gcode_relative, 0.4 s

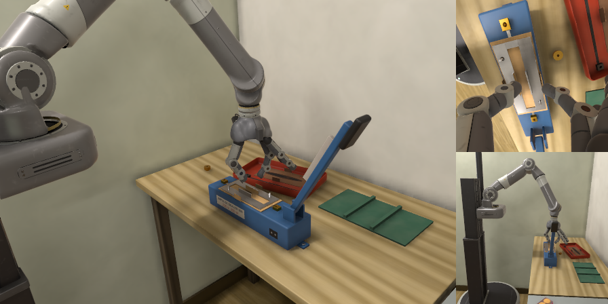R 571 -118 132, -1 0 -100, 93 -36 -1, 34, tips 0 -30 176, 30 118 162, 0 27 178, -30 117 163. Base. Camera -112 -789 593, 61 69 -38, 72 -68 -8

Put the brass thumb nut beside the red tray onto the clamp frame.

G91 G1 X21.4 Y4.8 Z1.8 A-0.3 B-0.5 C-17.0 S33.6
M100 (index) 0.0 1.4 -0.2
M100 (ring) 0.0 1.0 -0.5
